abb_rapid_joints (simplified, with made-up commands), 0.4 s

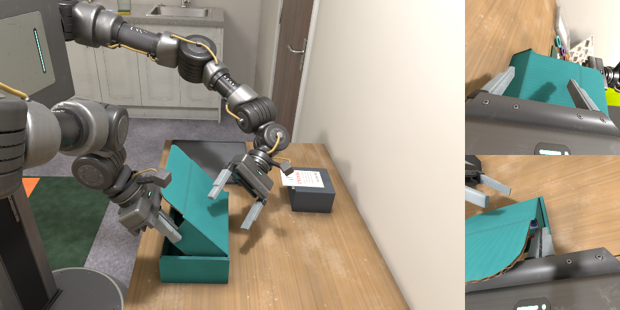R joints 97 23 -115 124 -63 -42 -7, 537 -132 135, 57 14 -81, 22 -98 -2, 2. L joints 80 9 -112 46 -17 62 -68, 628 -25 130, -28 -86 -42, -64 -16 75, 106. Torso joints 774. Base. Camera 738 -607 644, -16 83 -53, 97 22 5
T_ROB_R: MoveAbsJ [97.3,23.4,-114.6,123.7,-63.0,-42.1,-7.0], v10, fine, tool0;
T_ROB_R: g_MoveTo 2.0;
T_ROB_L: MoveAbsJ [79.9,9.2,-111.6,46.4,-16.7,62.2,-68.3], v10, fine, tool0;
T_ROB_L: g_MoveTo 106.4;
Set_torso [773.7];
Set_base [0.0,0.0,0.0];

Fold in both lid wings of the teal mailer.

T_ROB_R: MoveAbsJ [97.1,23.6,-114.6,123.3,-62.6,-41.7,-7.7], v10, fine, tool0;
T_ROB_R: g_MoveTo 3.9;
T_ROB_L: MoveAbsJ [78.7,9.6,-110.7,50.4,-16.6,57.7,-68.2], v80, fine, tool0;
Set_base [0.1,0.0,0.0];
